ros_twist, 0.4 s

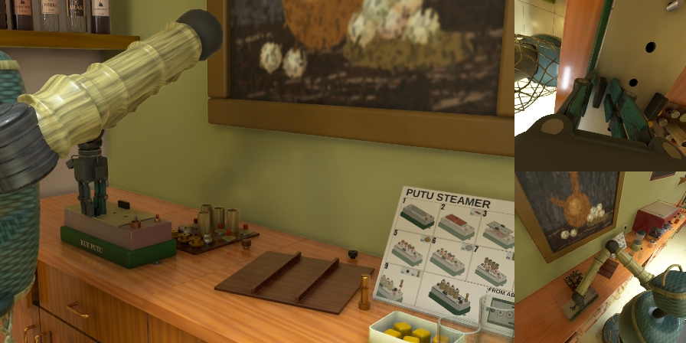R 495 257 125, 2 0 -100, 100 2 2, 26. Base. Camera -324 -1175 536, 71 68 -19, 69 -72 1

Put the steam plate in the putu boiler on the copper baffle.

twist: {linear: {x: 0.001, y: -0.004, z: 0.028}, angular: {x: 0.00, y: 0.00, z: 0.00}}
gripper: {position: 0.026}
cmd_vel: {linear: {x: 0.000, y: 0.000}, angular: {z: 0.000}}
